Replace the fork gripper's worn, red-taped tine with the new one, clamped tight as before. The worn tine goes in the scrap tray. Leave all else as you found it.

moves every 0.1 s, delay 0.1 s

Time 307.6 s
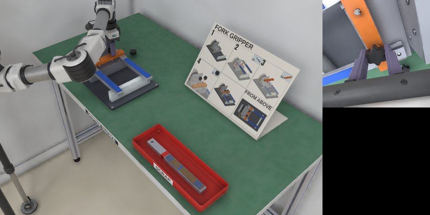C543 R446716571500600499471501596031e432668483

R500503500500559500500
R500503500500560500500
R500503500500560500500
R500503500500560500500
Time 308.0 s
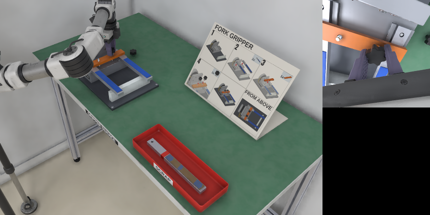C543 R446716571500600500551500586031e430663482

R500503500500560500500e498494500
R500503500499560500500e500499501
R500503501499560500500e500499501
R500503501500560500500e501503501
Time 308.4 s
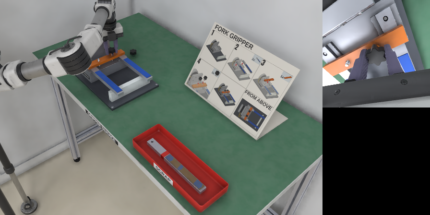C543 R446716571500600500598500520031e430661482

R500503501500560500500
R500503500500560500500e501502501
R501503500499560500500e501502500
R501503500500560501500
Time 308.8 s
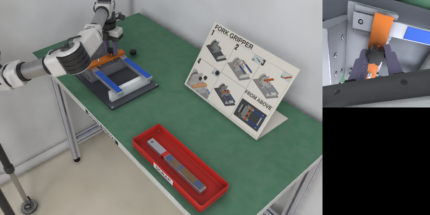C543 R446716571501600500580499441031e430662482

R501503501500560500500e501503501
R501503501499560500500
R501502501500560501500e500500500
R501503500500560500500e502504500
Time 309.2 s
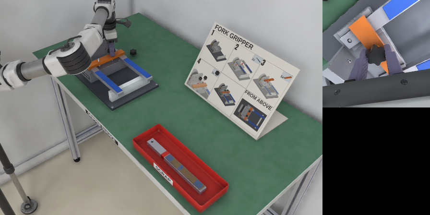C543 R446716571501600500510500400031e429660482

R501503500500560500500
R501503500500560500500e501503500
R501503500500560500500e501503501
R501503500500560500500
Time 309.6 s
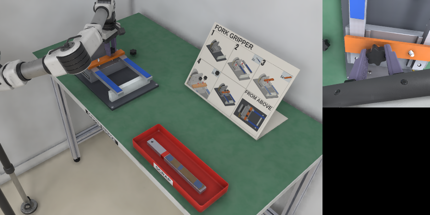C543 R446716571501600499441500419031e430661482

R501503500500556500500
R501503500500537500500
hold
hold
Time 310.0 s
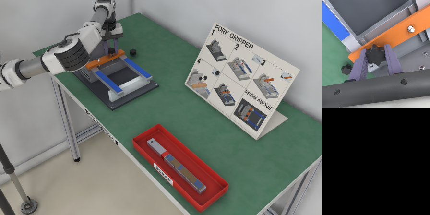C543 R446716571501600499405500469031e429658483

R500502500500501500500
hold
hold
R500500500
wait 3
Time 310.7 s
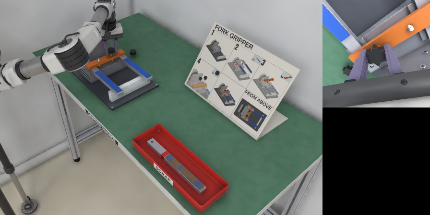C543 R446716571501600499404500470031e428658483

R500500500500500500512
hold
hold
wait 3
R500500500500498500500
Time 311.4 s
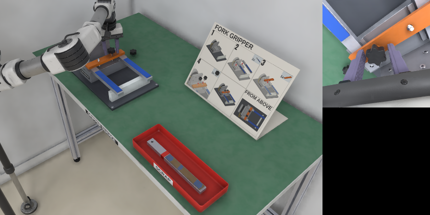C543 R446716571501600499404500470043e428658483

R500501500500481500500
R500502500500459500500
R500502500500445501500
R500501500500441500500
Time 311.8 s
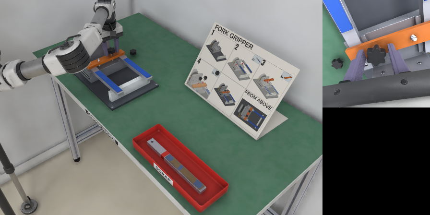C543 R446717571500600499429500430043e430662482

R501501500500441500500
R500500500500441500500
R500500500500441500500
R500500500500441500500
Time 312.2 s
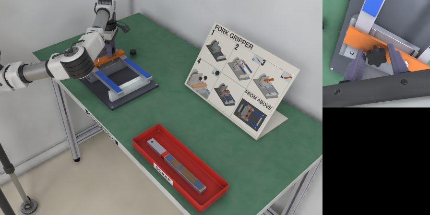C543 R446717571500600499494499400043e431666482

R500500500500441500500
R500500500500441500500e504515501
R500500500500441500500
R500501500500441500500
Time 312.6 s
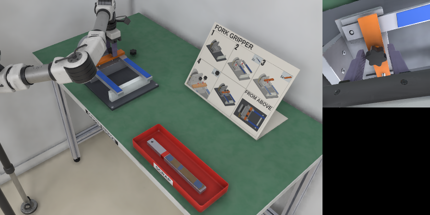C543 R446717571500600499577499436043e433673483

R500500500500441500500e501504500
R500500500500441500500e499496499
R500500500500440500500
R500500500500440500500
